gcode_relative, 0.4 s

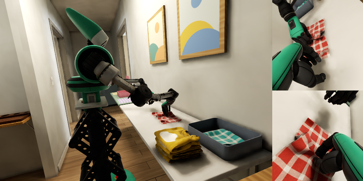R 520 -15 14, 1 0 -100, 1 100 0, 0, tips 14 43 121, 17 58 124, 4 57 124, -13 54 122, -28 56 109. L 451 175 88, 1 0 -100, -22 98 -1, 30, tips 15 -24 125, 21 -70 125, 4 -70 126, -12 -70 122, -28 -72 109. Base. Camera 18 -945 408, 28 95 -16, 95 -29 -9

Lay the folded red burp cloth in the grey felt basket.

T1 G91 G1 X-0.1 Y0.4 Z4.5
T1 M100 (middle) 0.0 -1.2 0.1
T1 M100 (little) -0.1 -1.2 0.0
T2 G91 G1 X0.0 Y0.0 Z0.0 A0.0 B0.0 C0.0 S30.2
